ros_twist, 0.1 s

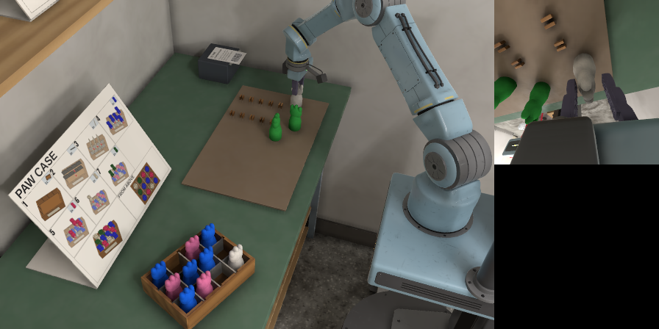R 527 -375 877, 0 -1 -100, -15 -99 1, 35. Base. Camera 202 998 1866, 24 -69 -68, -94 -34 1

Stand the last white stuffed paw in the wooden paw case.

twist: {linear: {x: -0.003, y: -0.007, z: -0.003}, angular: {x: 0.00, y: 0.00, z: 0.00}}
gripper: {position: 0.035}
cmd_vel: {linear: {x: 0.000, y: 0.000}, angular: {z: 0.00}}
